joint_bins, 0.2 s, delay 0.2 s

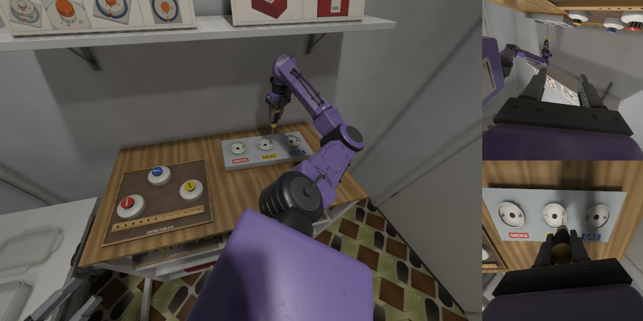R joints 111 114 92 86 -45 -142 -115, 244 -706 218, -1 0 -100, -64 -77 1, 30. L joints 79 73 76 122 14 -47 -103, 397 82 193, 0 -100 -6, 100 0 -1, 60. Torso joints 804. Base. Head -62 49. Camera 88 -68 647, 30 -58 -76, -89 -46 0

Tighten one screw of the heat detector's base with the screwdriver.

112 129 136 127 126 140 186 56 128 127 128 128 128 129 128 164 128 128 128 128 128 128
